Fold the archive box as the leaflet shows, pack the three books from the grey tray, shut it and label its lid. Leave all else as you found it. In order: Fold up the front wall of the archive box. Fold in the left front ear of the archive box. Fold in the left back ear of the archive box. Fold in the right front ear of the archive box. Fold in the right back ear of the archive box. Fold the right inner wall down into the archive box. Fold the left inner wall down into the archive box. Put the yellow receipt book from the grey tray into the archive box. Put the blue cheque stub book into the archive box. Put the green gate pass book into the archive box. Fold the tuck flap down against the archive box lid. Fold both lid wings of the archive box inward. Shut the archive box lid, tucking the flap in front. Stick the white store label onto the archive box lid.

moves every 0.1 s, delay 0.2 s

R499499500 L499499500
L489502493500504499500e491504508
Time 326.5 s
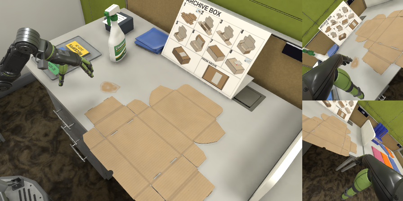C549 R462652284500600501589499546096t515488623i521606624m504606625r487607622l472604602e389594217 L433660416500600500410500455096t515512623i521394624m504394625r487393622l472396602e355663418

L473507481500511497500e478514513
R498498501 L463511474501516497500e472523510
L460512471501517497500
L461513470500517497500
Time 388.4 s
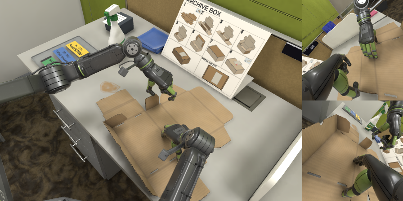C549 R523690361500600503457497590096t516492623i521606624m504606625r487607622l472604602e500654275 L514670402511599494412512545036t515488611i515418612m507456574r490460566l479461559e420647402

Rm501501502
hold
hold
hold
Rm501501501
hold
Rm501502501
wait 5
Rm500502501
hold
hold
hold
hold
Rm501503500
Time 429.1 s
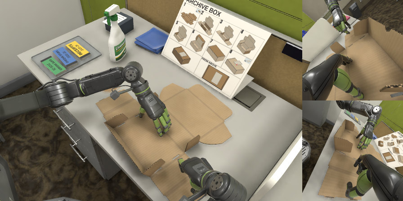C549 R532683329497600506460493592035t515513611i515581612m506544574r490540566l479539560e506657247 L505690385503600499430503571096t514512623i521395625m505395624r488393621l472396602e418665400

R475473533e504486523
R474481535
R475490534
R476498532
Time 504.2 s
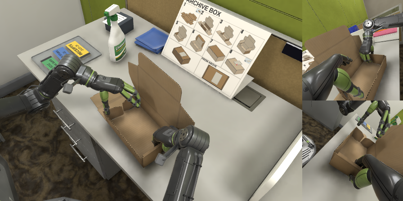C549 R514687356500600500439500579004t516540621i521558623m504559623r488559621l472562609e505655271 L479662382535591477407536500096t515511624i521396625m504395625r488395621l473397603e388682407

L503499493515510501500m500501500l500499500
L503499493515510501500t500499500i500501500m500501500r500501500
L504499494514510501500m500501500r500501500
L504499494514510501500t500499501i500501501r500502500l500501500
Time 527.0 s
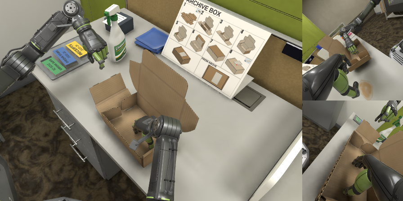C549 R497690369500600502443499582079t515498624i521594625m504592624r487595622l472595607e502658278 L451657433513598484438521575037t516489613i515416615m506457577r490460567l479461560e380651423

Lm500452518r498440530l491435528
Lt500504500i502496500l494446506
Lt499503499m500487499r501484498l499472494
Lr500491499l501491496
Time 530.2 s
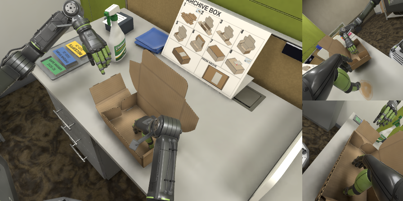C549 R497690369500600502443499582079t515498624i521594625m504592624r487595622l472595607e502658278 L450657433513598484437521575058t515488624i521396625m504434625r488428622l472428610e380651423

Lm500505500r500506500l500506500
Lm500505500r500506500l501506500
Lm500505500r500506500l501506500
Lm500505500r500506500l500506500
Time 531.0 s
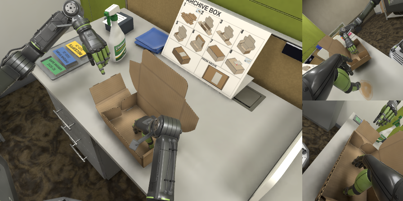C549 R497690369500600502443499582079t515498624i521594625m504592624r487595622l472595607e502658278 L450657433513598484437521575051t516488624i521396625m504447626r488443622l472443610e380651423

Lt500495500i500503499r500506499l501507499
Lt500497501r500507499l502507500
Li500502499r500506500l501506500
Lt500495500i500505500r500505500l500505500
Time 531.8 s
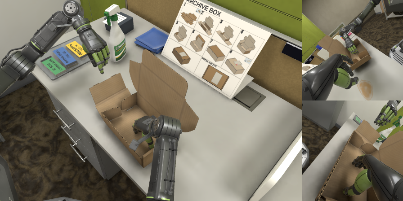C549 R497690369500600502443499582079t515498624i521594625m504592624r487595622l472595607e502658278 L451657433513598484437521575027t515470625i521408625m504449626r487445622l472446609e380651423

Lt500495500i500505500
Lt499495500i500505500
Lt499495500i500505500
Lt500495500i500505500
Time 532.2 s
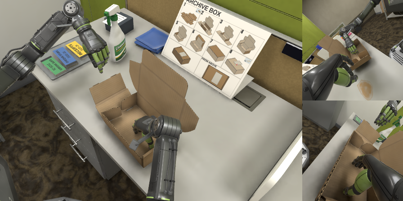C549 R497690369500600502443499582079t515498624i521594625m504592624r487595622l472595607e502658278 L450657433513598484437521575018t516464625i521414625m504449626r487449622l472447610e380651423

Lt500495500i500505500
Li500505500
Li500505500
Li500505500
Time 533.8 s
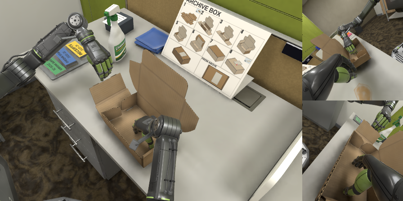C549 R497690369500600502443499582079t515498624i521594625m504592624r487595622l472595607e502658278 L455667427516597480438526574000t515457625i521440625m504449626r487449622l472447610e378658422

L518493480t500508500i500498500m500491500r500492500l500494500
L516491481498500498500t500510500i500493500m500489499r500491500l500491500
L516490481496500497500t500507500i500494500m500490499r500494500l500493500
L516493481494500496500t500512500i500488500m500485499r501491500l501490500
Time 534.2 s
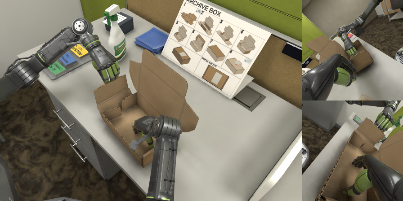C549 R497690369500600502443499582080t515498624i521594625m504592624r487595622l472595607e502658278 L462666418517596479438527574006t515463624i521443625m504442626r487442622l472441610e382660421

L516497482494500495500t500506500i500494500r500494500
L514501484494500495500t500512500i500488500m500483499r500487500l500488500
L512505486494500495500t500506500i500494500m500489500r500493500l500493500
L511509488494500495500t500512500i500489500m500485499r500489500l500489499
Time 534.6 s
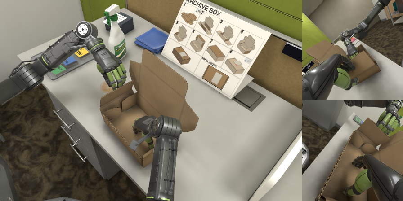C549 R497690369500600502443499582080t515498624i521594625m504592624r487595622l472595607e502658278 L468663410523593472440536572031t515475624i521431625m504427624r488432622l473430610e386662419

L510512489494500495500t500507500i500494500m500491500r500494500l500493499
L509514490494500496500t500509500i500491500m500489500r500491500l500491500
L509515490497500498500t500501500i500499500m499498501r500498500l500499500
L510513489505500504500m500504501
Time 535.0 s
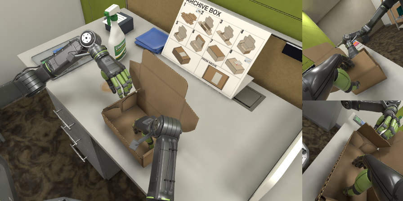C549 R497690369500600502443499582080t515498624i521594625m504592624r487595622l472595607e502658278 L473666404530588464444547568055t515486624i521420626m504412623r487420622l473418609e386668416

L509511490510500508500m500510501
L506506494507500506500m500509501
hold
L501501500501500500500i499499500
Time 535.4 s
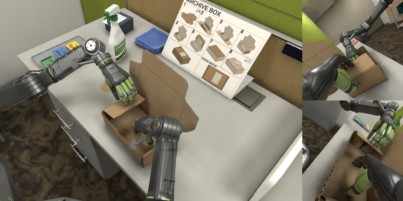C549 R497690369500600502443499582080t515498624i521594625m504592624r487595622l472595607e502658278 L477671400527591468442542570056t515487624i521420625m504413625r487418622l473417609e389670415

L501501500m500502500
L501502500502500501500m500501500r500503500l500502500
L503506498506500506500t500494500i500504500m500502500
L504510497511500510500t501486498i500508499m500504499r500505500l500504500
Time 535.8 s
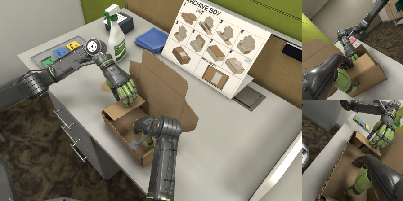C549 R497690369500600502443499582080t515498624i521594625m504592624r487595622l472595607e502658278 L477672400525592470442540571054t515487624i521419625m504417625r487418622l473417609e389669415

L503512498513500510500t502476495i500514498m500507499e508487503
L502513499512500510500t502477494i500515498m500508499r500506500l500506500
L501514500511500509500t501482496
L500518499509500508500t501484496i500511498m500506499r500505500l500505500
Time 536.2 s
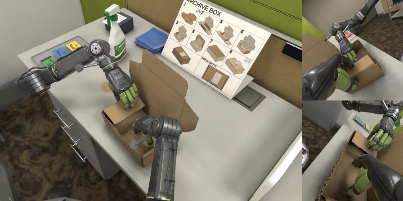C549 R497690369500600502443499582080t515498624i521594625m504592624r487595622l472595607e502658278 L477676399514597483438522575039t516477623i520425625m504422624r487423622l473421609e392665416

L500519500507500507500t501484496i500510498m500505500r500506500l500505500
L500518500506500505500t501483496i500507499m500505500l500505500
L499517501504500503500t502483495i500508499m500505500r500504500l500505500
L497517502t502482494i500511497m500505499r500504500l500504500
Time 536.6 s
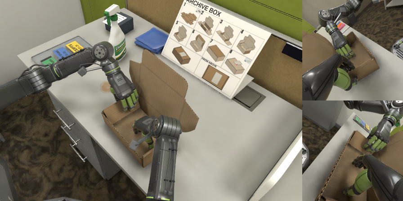C549 R497690369500600502443499582080t515498624i521594625m504592624r487595622l472595607e502658278 L476681401503600497436504577021t516468622i520435623m504430623r487429622l472427609e394663416

L498515502t502482494i500513497m500505499r500504500l500504500
L499511502t502482494i500513496m500505499
L499510501t502482494i500513497m500504500r500503500l500503500
L500510500t502482492i499513496m500504499r500503500l500503500
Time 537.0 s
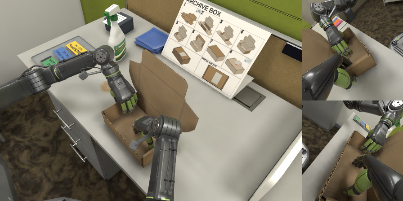C549 R497690369500600502444499583080t515498624i521594625m504592624r487595622l472595607e502658278 L475686402501600500436500577012t516463621i521437623m504435623r487435622l472433609e393664416

Lt502481492i499514496m501505499r500503500l500503500
Lt503480492i499514496m501505499r500503500
Ll500502500
Lt503478491i499515495m500506499r500503499l500503500
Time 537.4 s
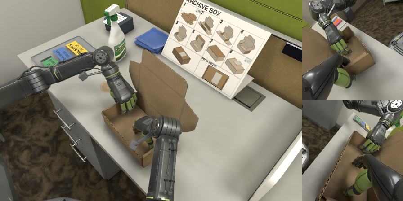C549 R497690369500600502444499583080t515498624i520594625m504592624r487595622l472595607e502658278 L475687402501600501436500577005t515459620i521441623m504439623r487438622l472437609e393665416

R501512498 Lt503478490m500506498r501506498
R501494498 Li500515494
R501474498i501500500
R500457500e505475506
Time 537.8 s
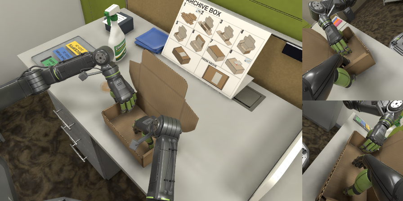C549 R497689368500600501443499583080t515499624i520594625m503593624r487595622l472595607e502658278 L475687402501600500436500577004t515460621i520442624m504440623r488440622l472440609e393664416

R498455500i500501500m500501500e505472506 L500507499
R496462500501500498500e503479504
R495469500502501496500t500498500i500502500m500502500r500502500l500502499
R493478500505502492500
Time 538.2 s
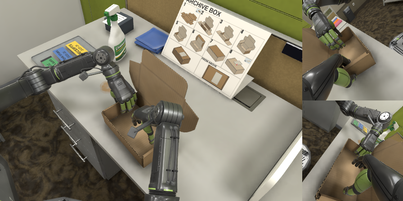C549 R497673368501600499443501582080t515499624i521594625m504594625r487595622l472595607e504650280 L475687402500600500436500577004t516460622i521442624m504441623r488441622l472440609e393665416

R491485501507502489500t500498500i500502500m500502500r500502500l500502499
R488491501509502487500
R487495501509502487500t500498500i500502500m500502500r500502500l500502499
R487498501509502487500
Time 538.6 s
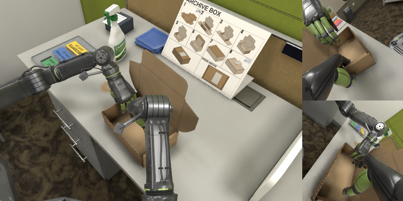C549 R494664369515599508446502584084t515497624i521597625m504596625r487597622l472597606e505645278 L475687402500600500436500577004t516460622i521442624m505441623r488441622l472440609e393664416

R486498502509502487500t500498500i500502500m500502500r500503500
R486497501508502487500
R488497501507502488500
R493498501505501493500
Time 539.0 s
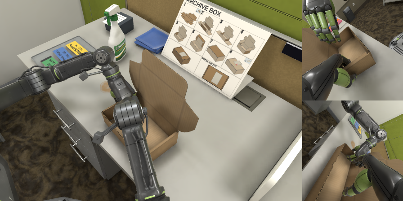C549 R488663370535592520449501586089t515495624i521599625m504598625r487599622l472599605e506646275 L475687402500600500436500577004t516460622i521442624m505441623r488441622l472440609e393664416

hold
hold
R501500499500500500500
hold
hold
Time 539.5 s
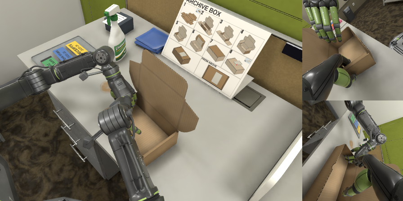C549 R486662371543587525450500587090t515495624i521599625m504599625r487600622l472599605e506646274 L475687402500600500436500577004t516460622i521442624m505441623r488441622l472440609e393664416

Rt501499500i499501500m500493499r500498500
Rt501497500i497503500m501468491r500477498l501491504
Rt500495499i495505499m502450469r501449479l504463502 Lt503478490i499514495m500505497r500505498
Rt500495499i495504499m502458455r503446454l507442481
Rm502481464r503469450l505454457
Rm501495481l503480458
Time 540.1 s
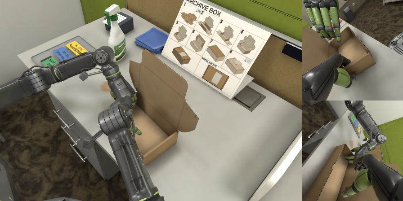C549 R486662371543587525450500587077t515491624i518603625m504564613r487571617l474584610e506646274 L475687402500600500436500577004t516460622i522442624m504441623r488441622l472440609e393664416

Rm500498493l501498477 L500507499
Ri500502499m500499497r500500497l500501491
Rt500506501i500493501l500501495
Rt500511501i500488501r500500499
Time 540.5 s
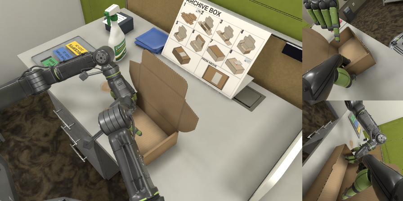C549 R486662371543587525450500587070t515488623i515603624m506544576r490540568l479538565e506646274 L475687402500600500436500577004t516460622i522442624m504441623r488441622l472440609e393664416

Rt500514500i500491500
Rt500512496i500495498
Rt500511490i500493489
Ri500490485
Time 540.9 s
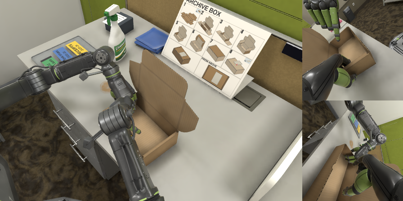C549 R486662371543587525450500587053t515499624i515591626m506544575r490540566l479539560e506646274 L475687402500600500436500577004t516460622i522442624m504441623r488441622l472440609e393664416

Ri500497492
Rt500503495i500500497 Lt502479491r501506497
Rt500508495i500496499m500500499r500500499l500500499
Rt501506493i501495494r500500499l501500500
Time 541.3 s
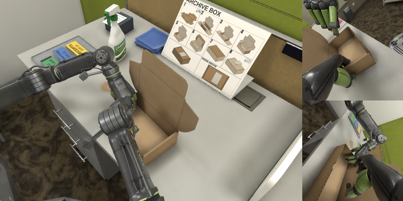C549 R486662371543587525450500587037t515510615i515581613m506544575r490540566l479539560e506646274 L475687402500600500436500577004t516460622i522442624m504441623r488441622l472440609e393664416

Rr499500500 Lr500504498
Ri501498496r500500501
Rt500505499i500497499m500500501
Ri500495500
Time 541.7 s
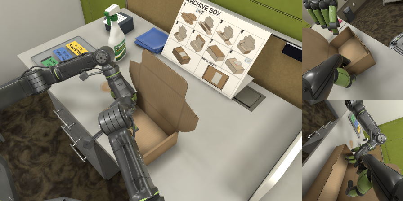C549 R486662371543587525450500587028t516517607i516577608m506544574r490540566l479539560e506646274 L475687402500600500436500577004t516461622i522443624m504441622r488442621l472440609e393664416

Ri500495500
Rt501502500i501495500
Ri501495500
Rt501501500i501495500
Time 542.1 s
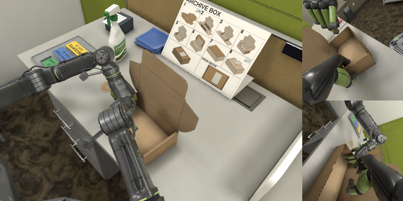C549 R486662371543587525450500587021t516522607i517572608m506544575r490540566l479539560e506646274 L475687402500600500436500577004t516461622i522443624m504441622r488442621l472440609e393664416

Rt500503500i500495500
Rt500504500i500495500
Rt500504500i500495500
Rt501504500i501495500
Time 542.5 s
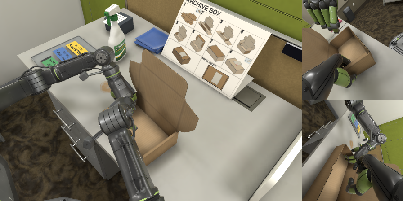C549 R486662371543587525450500587015t517524607i517566608m506544575r490540566l479539560e506646274 L475687402500600500436500577004t516461622i522443624m504441622r488442621l472440609e393664416

Ri501495500
Rt500503500i501495500
Rt500504500i501495500
Rt499504500i500495500
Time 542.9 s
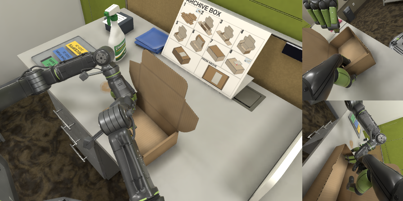C549 R486662371543587525450500587008t518529607i518560608m506544575r490540566l479539560e506646274 L475687402500600500436500577004t516461622i522443624m504441622r488442621l472440609e393664416

Rt500504500i500495500
Rt500504499i500495499
Rt500504499
Rt500504500
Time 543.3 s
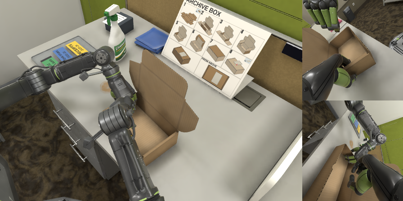C549 R486662371543587525450500587000t517534607i519554608m506543574r490540566l479539560e506646274 L475687402500600500436500577004t516461622i522443624m504441622r488442621l472440609e393664416

R497500501t500504500i500499500
R489501509t500504500
R481503516t500505500
R478504520t500501499i500498499
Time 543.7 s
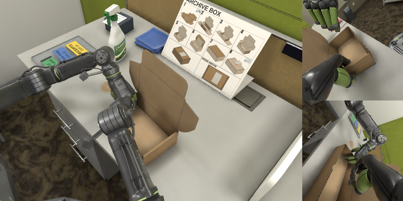C549 R485662371543587525450500587000t517538607i519552608m506543574r490540566l479539560e506646274 L475687402500600500436500577004t516461622i522443624m504441622r488442621l472440609e393664416

R478505520t501508495i502491495m500500498r500500498l500500498
R479507520t502515490i503485490m500500497r500500497l500500497
R481508520t503518487i504483487m500500497r500500497e491498522
R482509519t503519487m500500497r500500497l501500497e490500521
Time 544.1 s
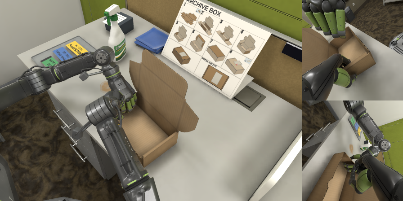C549 R476665380543587525450500587000t517540606i519550607m506543573r490540565l479539559e503646285 L475687402500600500436500577004t516461622i522443624m504441622r488442621l472440609e393664416

R483509518m500500497r500500497
R486513516m500500497r500500497l501501498
R490514512m500500497r500500497l500500498
R494515507m500500497r500500497l500500498
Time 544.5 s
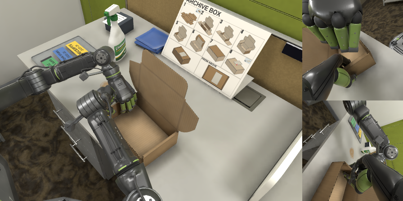C549 R468669389543587525450500587000t517541606i519550607m506544569r490540561l479539555e498647294 L475687402500600500436500577004t516461622i522443624m504441622r488442621l472440609e393664416

R496516504m500500497l500500498
R498517501m500500497r500501498l500501498 Lt503479491i498514494m500505498
R499521499
R500521498m500501498l500501499
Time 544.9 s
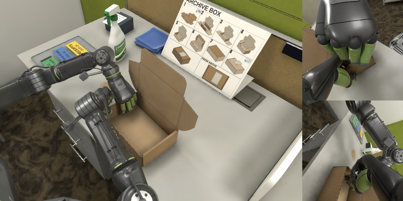C549 R465674392543586526450499587000t517540606i519550607m506544565r491540558l479540553e496650297 L475687402500600501436500577004t516461622i522443624m504442622r488442621l472440609e393664416

Rr499501499l500501499
Rm500501499l500501499
Rr499501499l500501499
Rr500502499 Lt503481492i500512495m500504498
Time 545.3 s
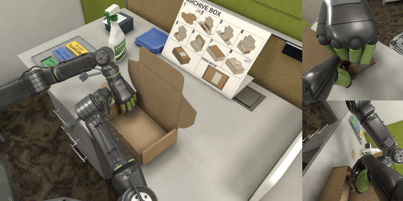C549 R465675393543586527450497587000t517541606i519550607m506545563r490541557l478541551e496652297 L475688402500600501436500577004t515461622i520443624m504442622r488442621l472440609e393665416

R501520498 L502503498t503485495i500510496m500503499r501503499
R501521498 L503503496t502491497i500506498m500502499r500502499
R501522497 L504502495t500497499i500502500m500501500r500501500
R501522497 L504501495t500500499i500498500m500498500r500498500l500499500
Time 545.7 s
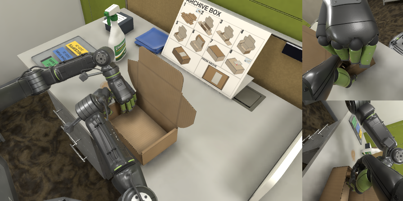C549 R465675393542586527450497587000t517541605i519550606m506545563r490543556l478542551e496652297 L475688402500600501436499577005t515463623i520443624m504442622r488442621l472440609e393665416

Lt500499499i500496500m500497500r500497500l500498500
Rt503518489 L503496498t500497499i500498500m500498500r500498500l500499500
R501521497 L502481503t501498499i500497500m500497500r500497500l500497500
R501520497 L502466508t500506500i500491501m500491501r500490501l499488500
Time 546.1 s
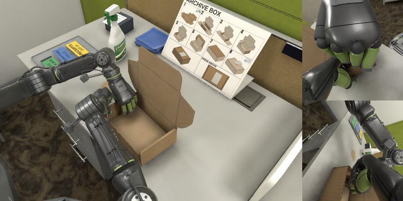C549 R465675393542586528450497587000t517541605i519550606m506545563r490543556l478542551e496652297 L476688401500600501436499577012t515467623i520441624m504440622r488441620l472439609e393665415

R502519497 L500462509t500516500i500485501m500486502r500486501l498484500
R502518497 L497468509t500512501i500491501m500492502r500491501l501491500
R502517497 L495476509t500510501i501492501m500492502r500492500l501493500
R501516497 L494484509i501495501
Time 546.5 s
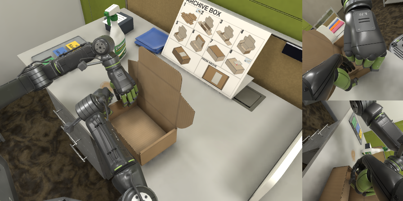C549 R465675393542586527450497587000t517541605i519550606m506545563r490543556l478542551e496652297 L476675404500600501436500577033t515477624i520430625m504429624r488429621l471426609e396659417

R501515497 L494494508r500496500
R501514498 L494503507i500498500
L496510505
L498512502
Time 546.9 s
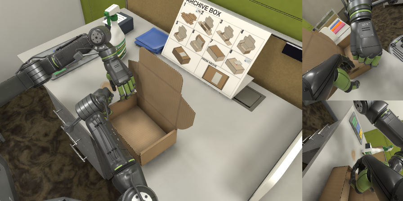C549 R465675393542587527450497587000t517541605i519550606m506545563r490543556l478542551e496652297 L473670407500600500436500577045t515483624i521424626m504424625r488423621l472421609e396656418

L499513501
L498516502m500499501
L498515503
Lm500498503
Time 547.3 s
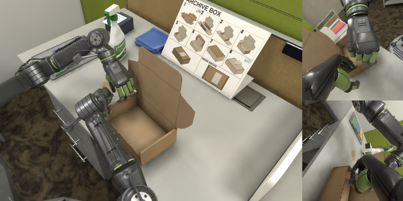C549 R465675393542586527450498587000t517541605i519551606m506545563r490543556l478542551e495652297 L472672408502600500436502577045t515484624i521423625m504424623r488423622l472421609e393658418

R502514497 Lm500498504
Li500501500
R503511496 L498510503m500498505
R505501493 L497494503
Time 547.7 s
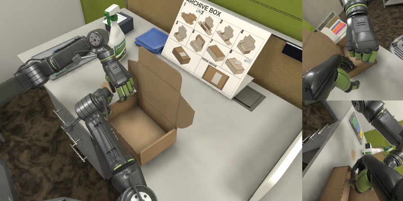C549 R465675393543586527450498587000t517541605i519551607m506545563r490543556l478542551e495652297 L472672408503600499436503577046t515484624i521422625m504424623r488423622l472421609e393658418

R508490490 L494479505501498504500t500502500i500499500m500496504r500497500l500497500
R511481487 L490473506501493502500e495483507
R512476483 L485474507501487501500t500505500i500495500m500497499r500495500l500495500
R513478480 L479482509501483500500m500498498
